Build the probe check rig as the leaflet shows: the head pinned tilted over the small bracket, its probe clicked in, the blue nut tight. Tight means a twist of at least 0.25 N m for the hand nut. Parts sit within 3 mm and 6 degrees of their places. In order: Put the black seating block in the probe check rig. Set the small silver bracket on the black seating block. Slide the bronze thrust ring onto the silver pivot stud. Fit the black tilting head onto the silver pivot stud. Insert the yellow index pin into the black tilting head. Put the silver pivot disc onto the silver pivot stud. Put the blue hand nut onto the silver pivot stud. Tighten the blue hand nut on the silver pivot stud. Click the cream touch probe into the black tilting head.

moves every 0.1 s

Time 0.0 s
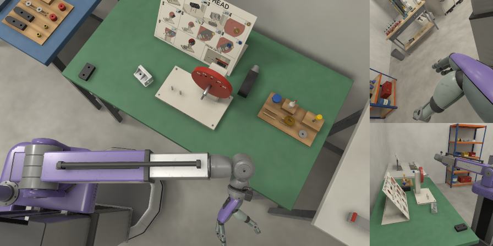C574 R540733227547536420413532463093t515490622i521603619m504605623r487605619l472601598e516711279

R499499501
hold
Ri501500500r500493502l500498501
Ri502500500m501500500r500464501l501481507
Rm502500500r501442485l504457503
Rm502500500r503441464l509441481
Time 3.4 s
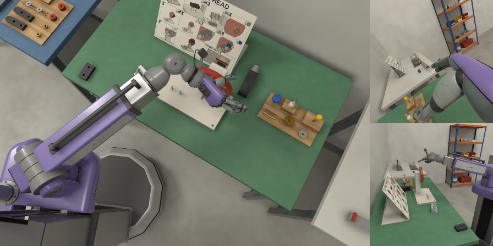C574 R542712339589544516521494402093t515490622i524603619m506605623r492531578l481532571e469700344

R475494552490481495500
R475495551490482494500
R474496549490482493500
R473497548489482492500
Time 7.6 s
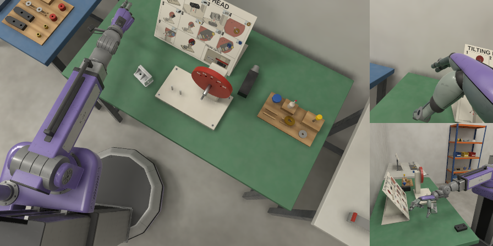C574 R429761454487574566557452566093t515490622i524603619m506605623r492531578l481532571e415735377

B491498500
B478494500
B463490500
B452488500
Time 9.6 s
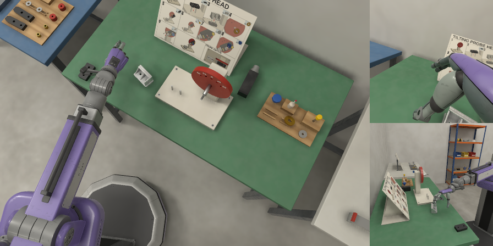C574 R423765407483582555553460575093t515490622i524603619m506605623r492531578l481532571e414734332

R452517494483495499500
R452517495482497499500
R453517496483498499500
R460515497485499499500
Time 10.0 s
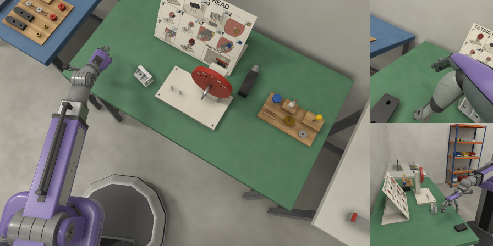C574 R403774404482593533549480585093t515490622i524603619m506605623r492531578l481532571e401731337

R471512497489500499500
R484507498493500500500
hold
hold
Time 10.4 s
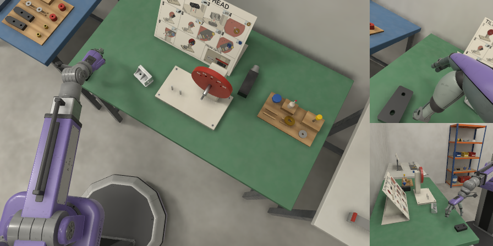C574 R397776404482595525549487586093t515490622i524603619m506605623r492531578l481532571e394731341

hold
R493500498497499500500
R483502497494499499500
R471507495491499498500
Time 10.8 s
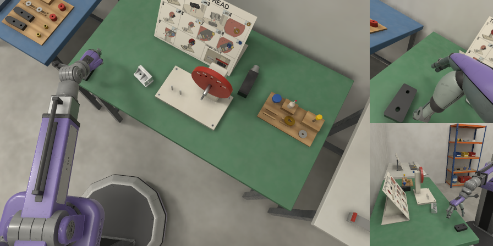C574 R394777403482596521548490587093t515490622i524603619m506605623r492531578l481532571e392730342

R466512495489499498500
R473516496491499499500
R484516497494499500500
R493511498
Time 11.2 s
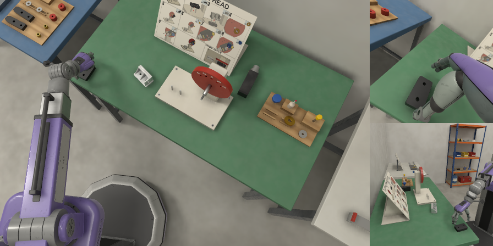C574 R383783402484598510547499588093t515490622i524603619m506605623r492531578l481532571e383732345

hold
hold
R501499499
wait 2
R501507500t500502500i500499500m500498500
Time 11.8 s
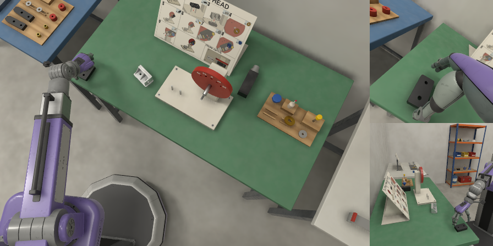C574 R383784401483598509547500588093t515490622i524603619m506605623r492531578l481532571e383733345

R501515500499500500500m500499500
R501520501t500513502i500495502m500494501r500500498l501500499
R500519500t500501500i500500501m500499500r500500499l501500500
R500515499t500501500m500499500
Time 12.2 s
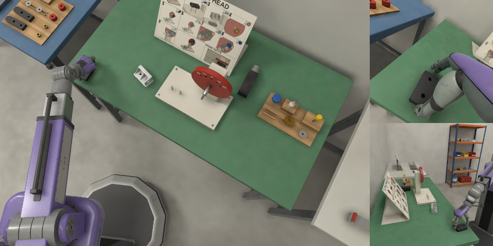C574 R383791402483598508547501588090t515496623i524601620m506602623r492531577l482532570e383738347

R500511499t500512500i500495501m500493500r500499498l501500499
Rt500498499i500499500m500500499r500500501l500500501
Rt500504500i500497501m500497500r500500499l501500500
Rt500492499i500502500m500503500r500500501l500501501
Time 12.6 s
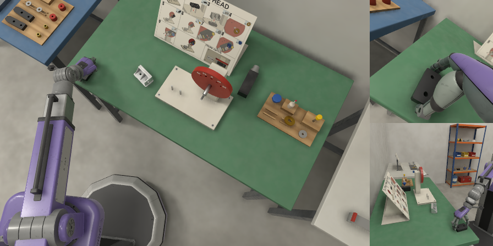C574 R383794402483598508547501588085t515499623i524599621m506599623r492531578l482532570e383741346

Rt500495499
hold
Rt500504500i500497501m500496500
R501500499t500506500i500496501m500496500
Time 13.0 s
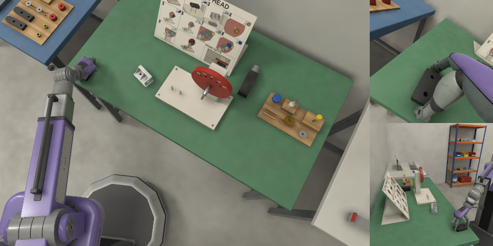C574 R383794402483598508547501588086t515497622i524598621m506598623r492531578l481533570e383741347

Rt500506500i500495501m500496500
Rt500505500i500496501m500496500
Rt500505500m500496500
Rt500499500i500497501m500496500
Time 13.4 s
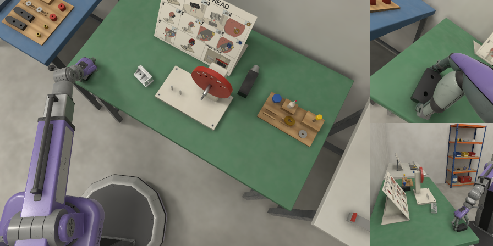C574 R383794402483598508547501588078t515501622i524595622m506594623r492531578l481533570e383741346

Rt500499500i500502499m500496499
Rt500509501i500496501m500497500r500500499l501500500
Rt501528499i499488502m500489500r500499497l501499497
Rt503544492i498479502m500479498r500499496
Rt503547490i498477502m500476497r500499496l502499496
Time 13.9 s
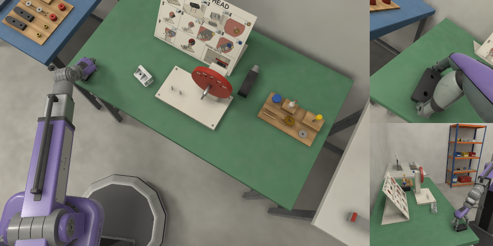C574 R383794402483598508547501588075t515503622i524593622m506592623r492530576l482532568e383741346

Rt503548488i498476501m500475496r500499496l502500496
Rr500499496l502500496
R500498500r500499496l501499496
R501496500i499476501r500499496l500499496
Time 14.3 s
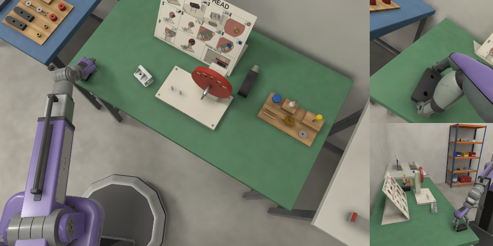C574 R383794402483598508547501588074t515504623i524593622m506592623r492529571l484531562e383741346

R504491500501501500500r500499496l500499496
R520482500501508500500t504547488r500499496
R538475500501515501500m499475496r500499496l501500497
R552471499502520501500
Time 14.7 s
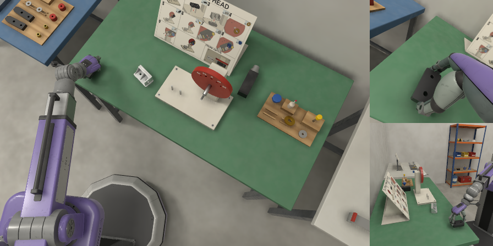C574 R392788402484598511557500582074t515504623i524593622m506592623r492528567l484530558e386737347

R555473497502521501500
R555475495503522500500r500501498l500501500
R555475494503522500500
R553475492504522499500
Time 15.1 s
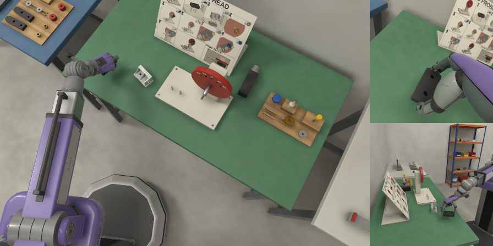C574 R410780401486597518576499565074t515504623i524593622m506592623r492528565l483531557e396730346

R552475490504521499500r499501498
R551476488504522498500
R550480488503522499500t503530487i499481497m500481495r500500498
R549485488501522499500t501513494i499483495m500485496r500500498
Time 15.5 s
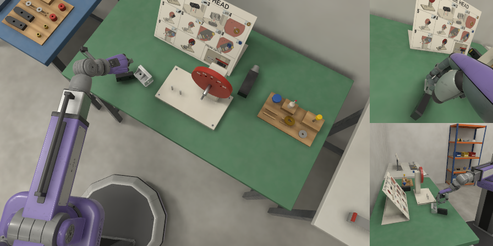C574 R432770396494596526592495538000t519553610i522563622m506563618r492529564l483531557e405724345

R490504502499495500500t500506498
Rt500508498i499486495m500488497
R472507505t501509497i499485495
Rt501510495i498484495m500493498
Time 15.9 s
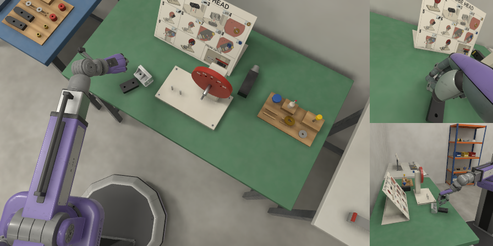C574 R426772398492597524589496545000t519555611i524561621m506551615r492529564l483531557e404725345

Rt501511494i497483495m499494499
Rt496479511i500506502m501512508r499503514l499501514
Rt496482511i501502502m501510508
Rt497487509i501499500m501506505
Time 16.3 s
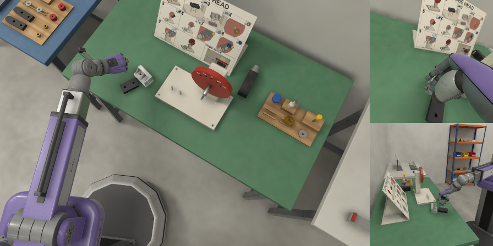C574 R426772398492597524589496545006t515540621i524564623m506558623r491531577l482532569e404725345

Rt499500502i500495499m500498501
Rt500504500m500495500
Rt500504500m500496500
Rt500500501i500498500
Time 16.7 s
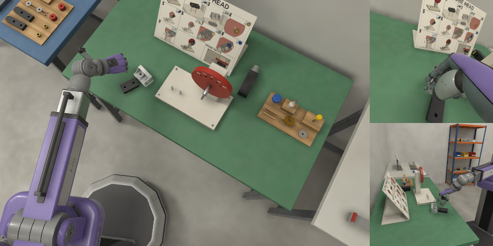C574 R426772398492597524589496545000t515543622i523559622m506554623r491532579l482532570e404725345

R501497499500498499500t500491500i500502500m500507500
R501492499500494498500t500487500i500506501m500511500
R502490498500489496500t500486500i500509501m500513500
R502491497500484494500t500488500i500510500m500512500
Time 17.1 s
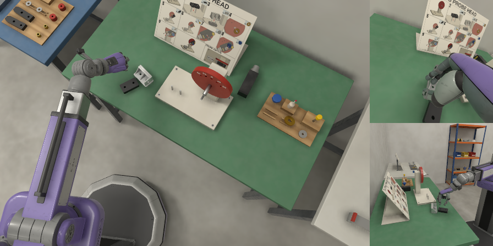C574 R427770398493597524586494551018t515531622i523565623m506564623r491532579l482532570e405723343

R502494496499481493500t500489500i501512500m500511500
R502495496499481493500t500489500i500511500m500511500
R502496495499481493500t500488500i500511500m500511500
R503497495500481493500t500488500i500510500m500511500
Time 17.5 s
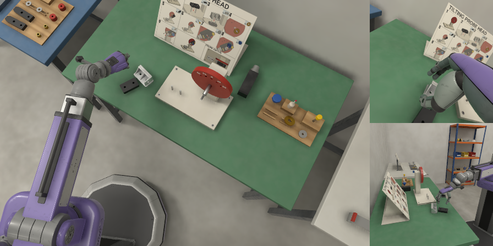C574 R427768396497598521569487571046t515517622i524579623m506579623r491532579l482532570e408723339

R503498495500480493500t500488500i500510500m500511500
R503498495500480494500t500491500i500509499m500509500
R503499494500481494500
R503499493499480493500
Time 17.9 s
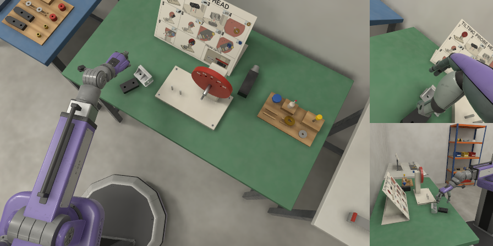C574 R428768394500598520547482586070t515505622i524590623m506590623r491532579l482532570e413723334

R504501493499481493500
R505502493498480493500
R504504493498480494500
R504505492497480494500
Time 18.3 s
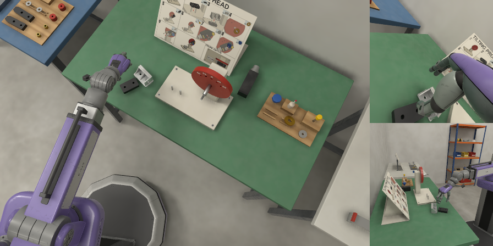C574 R430769392505598518518481597071t515505622i524591623m506591623r491532579l482532570e418724331

R503507492497481495500
R503508492496481495500
R502510493496480494500
R502511493496480494500
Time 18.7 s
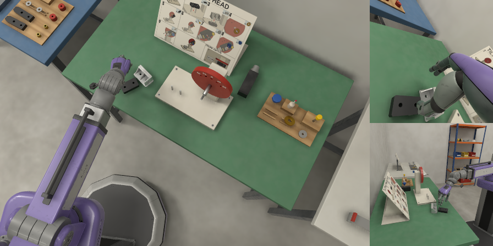C574 R431773389509599515492486599071t515505622i524591623m506591623r491532579l482532570e423725331

R502512492495480494500
R502512492495481495500
R502514491495481495500
R502517491496481494500
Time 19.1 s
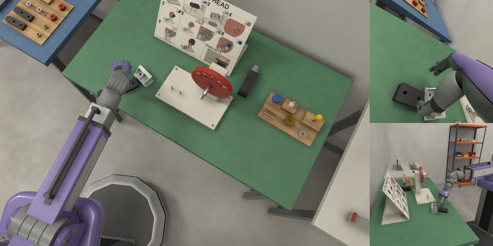C574 R432778386513599511466494594071t515505622i524591623m506591623r491532579l482532570e428728332

R502518492496483495500
R503519494497487496500
R502514496498492497500
hold
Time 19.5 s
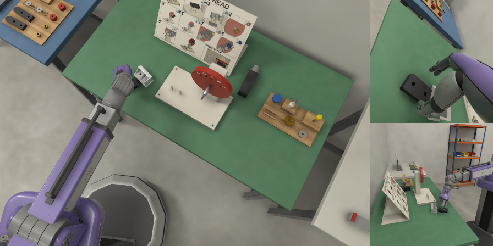C574 R432784384516598510452499588071t515505622i524591623m506591623r491532579l482532570e431732333

R500501498499499500500
hold
hold
R501506500t500503500i500498501m500498500
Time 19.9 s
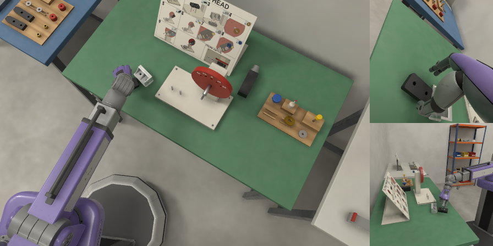C574 R432784383516598509451499587071t515505622i524591623m506591623r491532579l482532570e431732333

R501513499t500506500i500495501m500495500
R502518499
R501518499500500499500t500503500m500495500
R501516500m500496500
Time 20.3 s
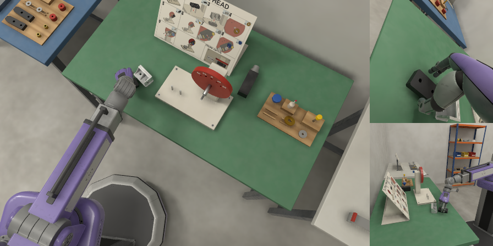C574 R433791383517598509452500587060t515510622i524586623m506585623r491532579l482532570e432737333

R500511500t500501500
R500506500i500504500m500499500
Rt500509499i500498500m500494499r500499498l500500499
Rt500499500i500502500m500499500r500500499l500500501
